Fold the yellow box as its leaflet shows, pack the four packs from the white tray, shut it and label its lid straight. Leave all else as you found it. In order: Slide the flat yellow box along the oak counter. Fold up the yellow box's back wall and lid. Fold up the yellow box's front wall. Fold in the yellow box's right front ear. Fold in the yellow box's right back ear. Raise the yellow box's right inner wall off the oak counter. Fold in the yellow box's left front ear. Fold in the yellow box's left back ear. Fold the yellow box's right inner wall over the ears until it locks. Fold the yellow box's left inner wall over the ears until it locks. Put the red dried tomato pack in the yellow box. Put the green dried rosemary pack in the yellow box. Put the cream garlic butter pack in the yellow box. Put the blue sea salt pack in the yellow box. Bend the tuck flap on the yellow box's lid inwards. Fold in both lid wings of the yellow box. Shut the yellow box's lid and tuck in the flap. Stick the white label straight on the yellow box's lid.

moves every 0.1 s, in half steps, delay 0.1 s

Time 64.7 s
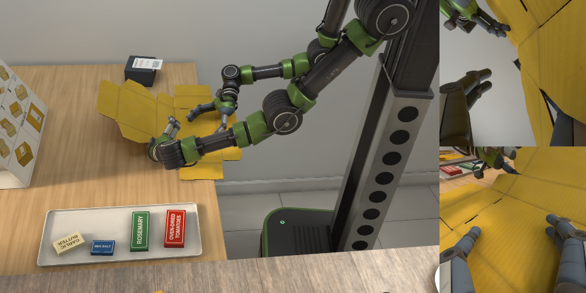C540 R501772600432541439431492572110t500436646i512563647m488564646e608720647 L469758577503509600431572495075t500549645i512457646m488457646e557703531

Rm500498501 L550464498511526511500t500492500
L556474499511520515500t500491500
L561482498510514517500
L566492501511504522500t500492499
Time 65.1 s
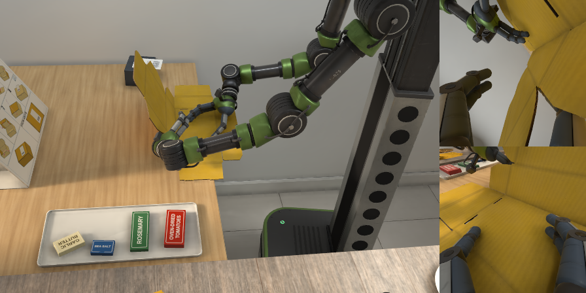C540 R501772600432542440431492572110t500435646i512563647m488563646e608720647 L478752577516504599426566509072t500546645i512457646m488457646e560705530

L568500503509496525500
Rt500502500 L566508507507488526500t500494500
L565514509502480527500
L564518512496476526500
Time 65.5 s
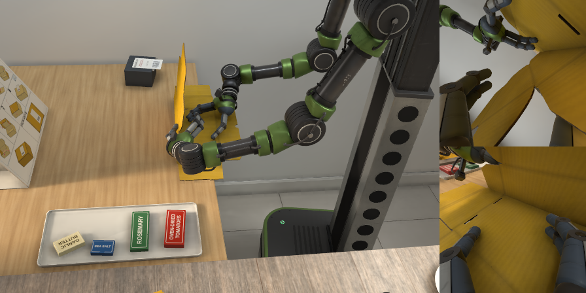C540 R501772600432542440431492572111t500435645i512563647m488563646e608720647 L489752577512501599416554510069t500543645i512457646m488457646e575713531

L561520514490474524500
Rt500502501 L543514511492480516500
hold
L506504502t500497500
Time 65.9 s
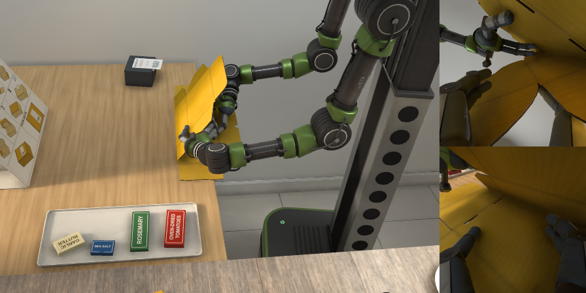C540 R501772600432542440431492572110t500436645i512563647m488563646e608720647 L498754579498506600410543495068t500542645i512457646m488457646e596719534

Lt500498500
Rm500498502
L496502500501502498500t500499500
L478496491506512491500
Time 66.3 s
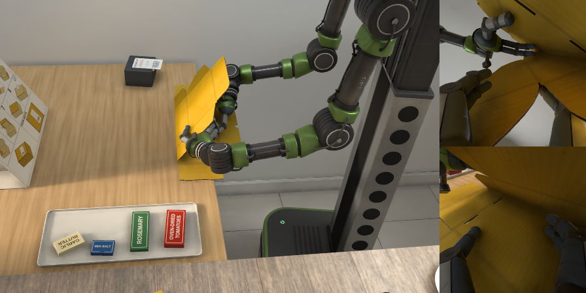C540 R501772600432542440431492572110t500436645i512563647m488563647e608720647 L498754579497506600410542495068t500542645i512457646m488457646e597719535

Rm500498501 L455488482509522482500
L437482479508528475500t500501500
L431484483503526471500
Rm500497500 L429488489497520469500
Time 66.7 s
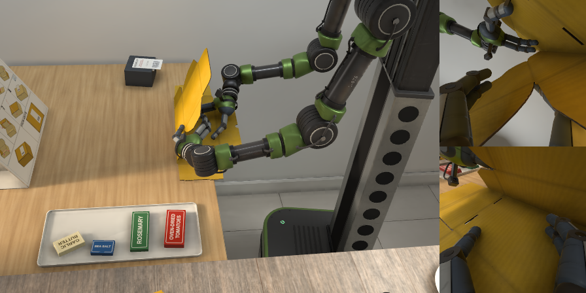C540 R501772600432542440431492572110t500436646i512563647m488563647e608720647 L491752577510501599415551508068t500542645i512457646m488457646e584716532

L427494495491514468500t500501500
L426504501490502472500t500501500
L428516504488492476500t500501500
L438528499488480482500t500501500
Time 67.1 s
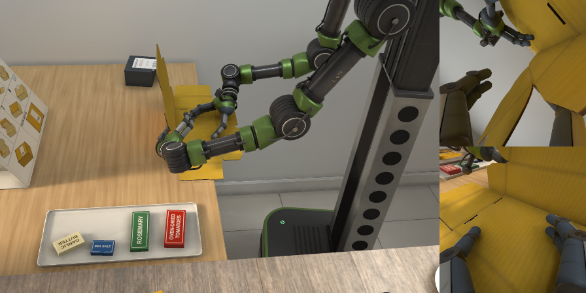C540 R501772600432542440431492572110t500436645i512563647m488563646e608720647 L479751576517502599426566511069t500543645i512457646m488457646e563707530

L448534486488476487500
L468530455490478494500
L485518423492482499500
R506522500 L505508396485480505500
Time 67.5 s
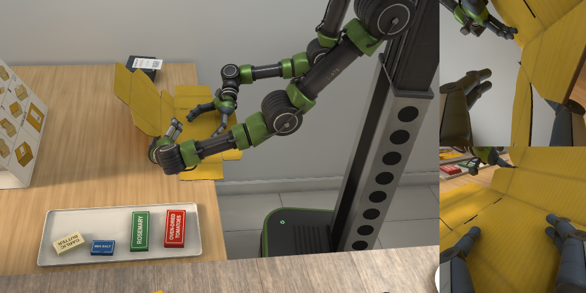C540 R501772600432542440431492572110t500435645i512563647m488563646e608720647 L470757571505508600430572498070t500544645i512457646m488457646e556702528

R507512498503500497500t500503501 L516502388478474511500
R508496497 L535490400473468519500
R510480496503502499500 L552476424475464525500t500504500i500496500m500496500
R522468500503508499500t500501500m500496501 L575460452487458516500t500513500i500488500m500488500
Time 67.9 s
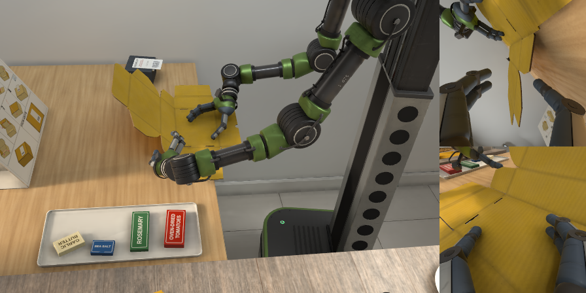C540 R501772600433543440431493572109t500438646i512563647m488564647e609720647 L473757552488520597427565477070t500544645i512457646m488457646e570710525

R538462508501514498500t500499500m500499501 L591452476508452501500
R559474519501522492500m500501500 L602452497537444476500i500492500m500492500
R574490530503528488500t500498499m500502499 L605458512562438453500
R582502537504534484500 L599466526578436439500
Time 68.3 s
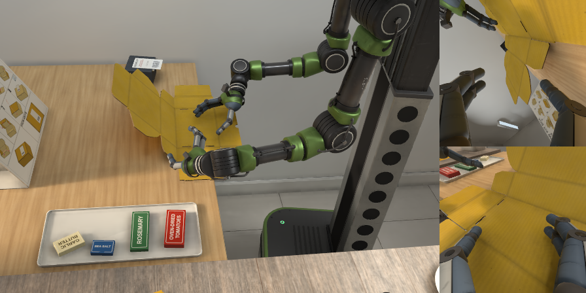C540 R508767602429546447438494578108t500437646i512563647m488562647e619720647 L488749548459515590440570461094t500556646i512445647m488445647e599719532

R585506540502536484500 L590474540583438432500
R586506538503536482500 L580480553583442427500
R586506538503536482500 L569482564582446423500
R584510538503536482500 L554486569578448417500
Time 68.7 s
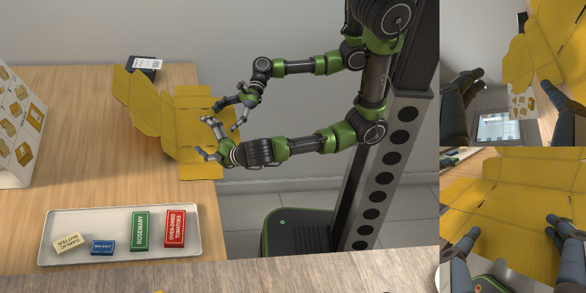C540 R523768609425555464456498590110t500436645i512563647m488563646e639718647 L503744555430498571487599489095t500557645i512445647m488445647e624719541

R581512534502536484500 L535492570575448414500
R567522527503532488500 L512500563570446411500
R553532519501530492500 L490510556565442412500
R536544508500526494500 L475524552558438409500
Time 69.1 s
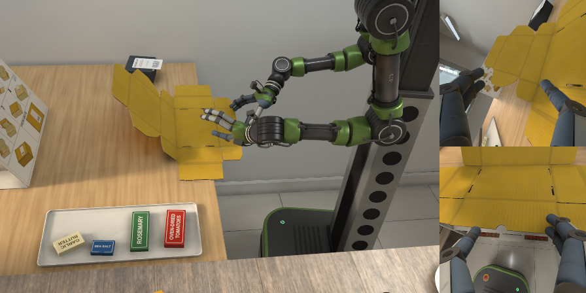C540 R536770615424563481475500597110t500436645i512563647m488563646e655712650 L508743566412514546533587537095t500557645i512445647m488445647e637717538

R523550501500522496500 L466534553552436407500
R514546497501518498500 L459540559547434404500
R508538497500512500500 L456544567542430405500
R505524498500508500500 L450542573536426404500
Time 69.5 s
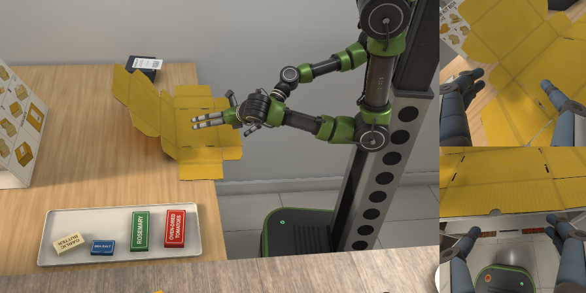C540 R540779616424564491489500599110t500436645i512563647m488563646e658710656 L502749575418553521548545576095t500557645i512445647m488445647e626719534

R503514499 L443542572529424404500
L436540565521422405500
L436540554513424408500
L456526534506446436500
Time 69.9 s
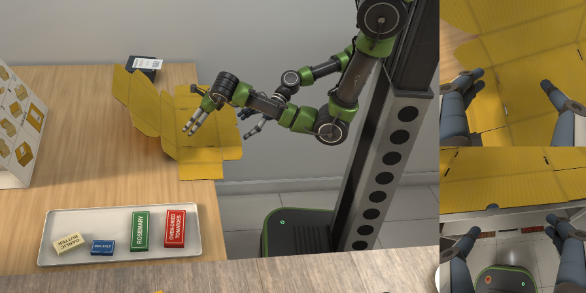C540 R541781616424564493491500600110t500436645i512563647m488563646e658710658 L492758587454589502521509597095t500557645i512445647m488445647e599719540

L481512516
hold
hold
L505498498502500501500
